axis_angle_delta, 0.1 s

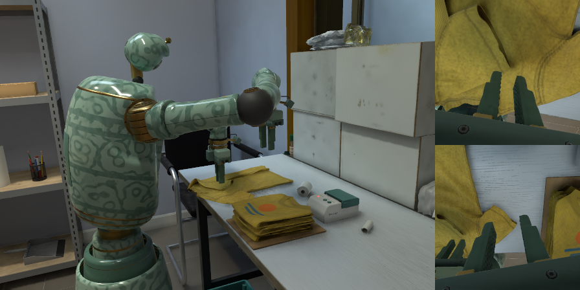R 503 -219 943, 0 1 -100, 17 -99 -1, 31. L 382 -79 803, 0 0 -100, -1 -100 0, 17. Base. Camera -53 -1219 1228, 34 91 -24, 93 -37 -6

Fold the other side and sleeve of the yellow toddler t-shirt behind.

right position: 0.0 0.0 0.0
left position: -0.1 -1.2 1.9; rotation: 0.00 0.01 -1.00 4.3; gripper: 2.1
base: 0.0 0.0 0.0
